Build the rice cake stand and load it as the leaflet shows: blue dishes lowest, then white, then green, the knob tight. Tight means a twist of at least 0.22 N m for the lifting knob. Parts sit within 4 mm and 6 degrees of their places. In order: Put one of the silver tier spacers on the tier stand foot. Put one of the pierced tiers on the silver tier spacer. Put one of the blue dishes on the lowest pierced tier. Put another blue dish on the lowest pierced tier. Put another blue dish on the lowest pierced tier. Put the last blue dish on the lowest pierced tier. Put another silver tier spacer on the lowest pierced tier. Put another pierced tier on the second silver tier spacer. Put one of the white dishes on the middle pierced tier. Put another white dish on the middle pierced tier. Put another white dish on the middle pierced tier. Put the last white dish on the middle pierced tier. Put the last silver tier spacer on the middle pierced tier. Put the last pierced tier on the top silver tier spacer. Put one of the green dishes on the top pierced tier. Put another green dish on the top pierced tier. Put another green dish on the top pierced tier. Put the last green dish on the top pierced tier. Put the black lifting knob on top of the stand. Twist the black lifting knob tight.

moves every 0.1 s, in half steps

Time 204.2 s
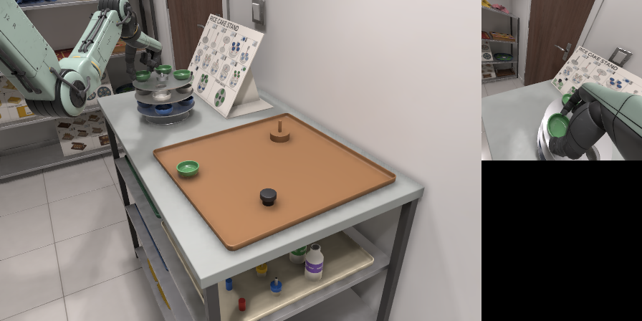C531 R416595563479597515557499582032t520521648i519591650m508554576r487551568e400568447

hold
hold
R500502500t501509499i501491499
Rt500501500i500499500
Rt500499500i500501500
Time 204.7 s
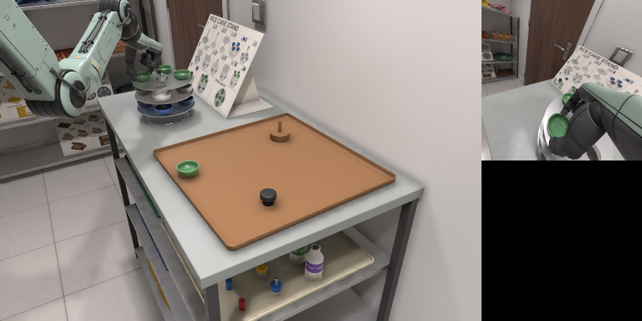C531 R416596563479597515557499582034t520520648i519592650m508554576r487551568e400568447

hold
Rt500499500i500501500
Rt500499500
hold
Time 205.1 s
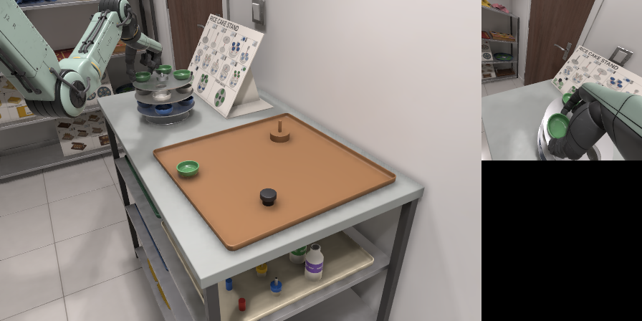C531 R416596563479597515557499582036t519518648i519594650m508554576r487551568e400568447

R499488498t500496500i500504500
R499470498500502500500t500493500i500507500m500499506r500498505
R504456489500508500500t500490500i500510500m500499507r500497508
R511454476499514498500t500489500i500511500m500500507r500498509
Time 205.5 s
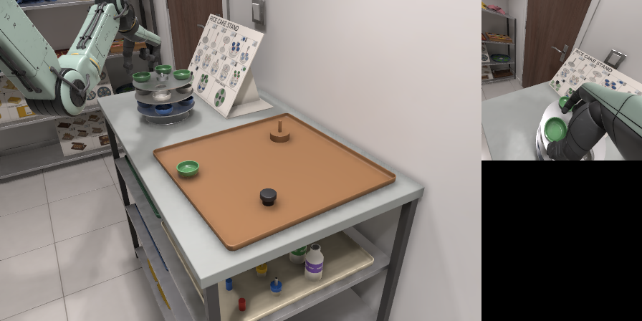C531 R417589562480597516560499580048t519511648i519602650m508553582r487549574e400568447

R522468451497520500500m500500507r500499507
R531488428497526500500m500500506
R540508416497532500500m500499505
R538522414497534500500r500500501
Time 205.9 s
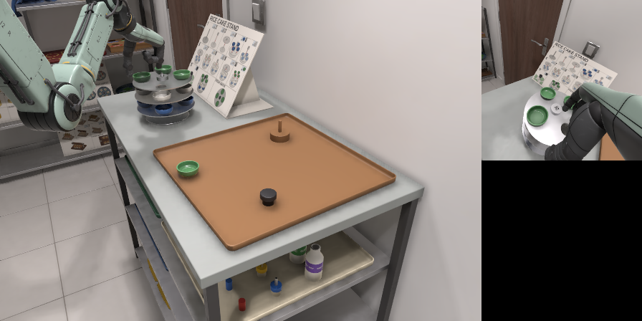C531 R424587546484597519576500566056t519505648i519608650m508553588r487548579e399572439

R537528418496534498500
R535530422496536498500m500500501
R534528425494536499500
R533528427496534501500
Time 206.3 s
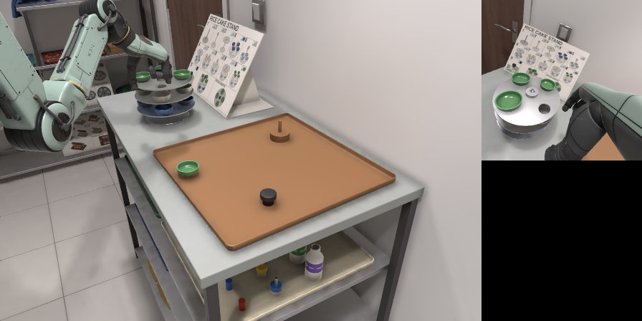C531 R432593530489597521590501544056t519504648i519608650m508552590r487548579e397577427

R533528427497536500500
R531526428496536498500
R533526429496536498500
R531528431496536498500
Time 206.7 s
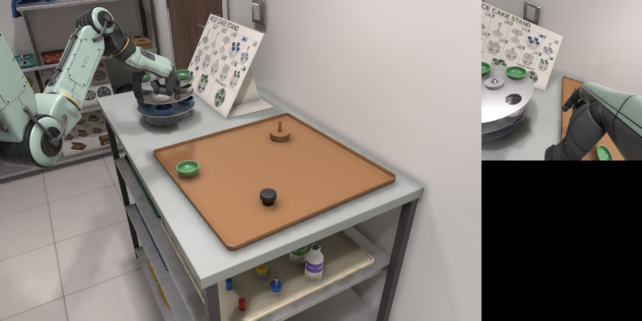C531 R439599514495598522598501518056t519504648i519608650m508552590r487548579e395580417

R531528431496534498500
R533526429496534498500
R533528427496536501500
R533528427496536501500
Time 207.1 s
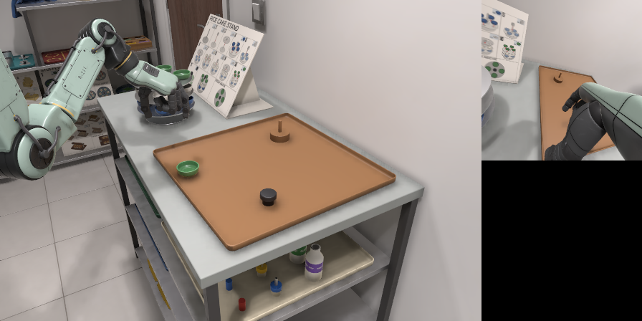C531 R446605498501598520600501491056t519504648i519608650m508552590r487548579e394581409

R534528425496536498500
R536530421496536498500
R537532418496534498500
R537534418496532498500
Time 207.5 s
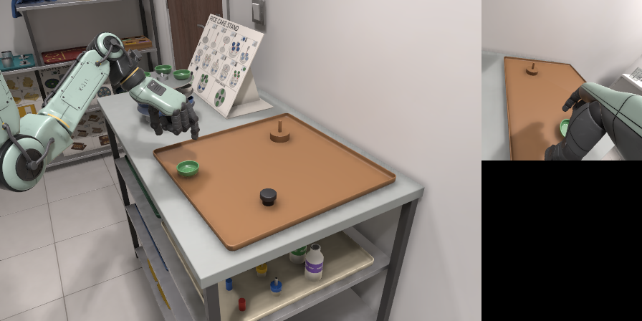C531 R454612480506598517594500465056t519504648i519608650m508552590r487548579e392582401

R531534428497528500500
R526532443497522500500
R518530462497516500500
R511524478499510498500
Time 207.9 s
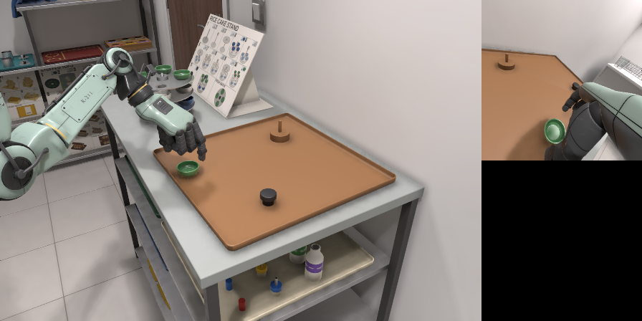C531 R460618469509598515588500452056t519504648i519608650m508552590r487548579e391582396

R505514491
hold
hold
hold
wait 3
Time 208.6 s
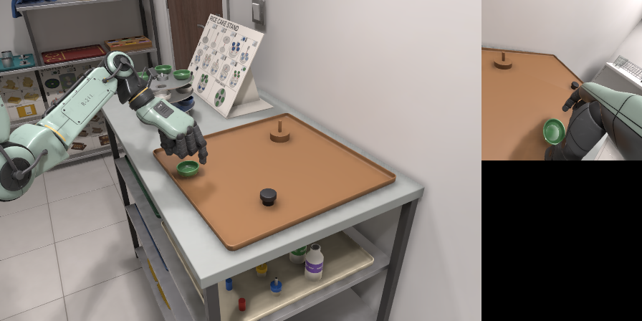C531 R460619469509598515587499451056t519504648i519608650m508552590r487548579e390582395

R501518502t500504500i500497500
R501536502t500507500i500494500
R501538502t500510500i500491500
R501530502500500500500t500511500i500490500
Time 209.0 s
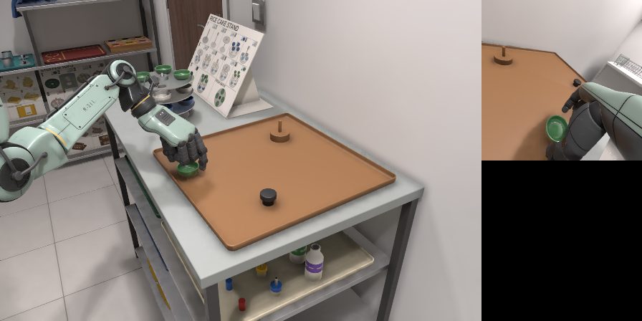C531 R460625469509598515587499451048t519511648i519602650m508552590r487548579e390582395

R500516500t500512500i500489500
Rt500511500i500489500
Rt501502500i501496500m500500499
R500500500t501507499i502491499m500500497r500500497
